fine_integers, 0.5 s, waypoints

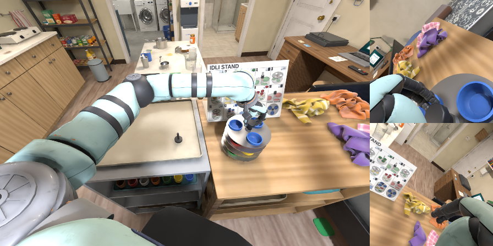R 393 -367 529, 0 0 -100, 100 0 0, 81, tips 13 -10 103, 18 89 104, 3 89 105. L 517 -70 181, 0 1 -100, -56 83 1, 29, tips 14 -19 104, 20 -60 105, 5 -60 105. Base. Head 22 45. Camera 100 29 579, 61 26 -74, 37 -93 -2
39299,-36698,52941,-22205,-22208,-29,8060,1261,-1027,10332,1784,8899,10428,339,8947,10526,51711,-7003,18142,-9185,29997,104,2851,1357,-1905,10436,1965,-5998,10506,488,-6033,10493,0,0,0,3784,7818

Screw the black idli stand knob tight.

39281,-36759,52941,-22211,-22206,-25,8060,1259,-1023,10334,1785,8896,10429,337,8945,10527,51870,-7079,18226,7224,30560,106,1386,1256,-3208,10130,1898,-5274,10389,506,-5316,10271,-6,9,0,3778,7815
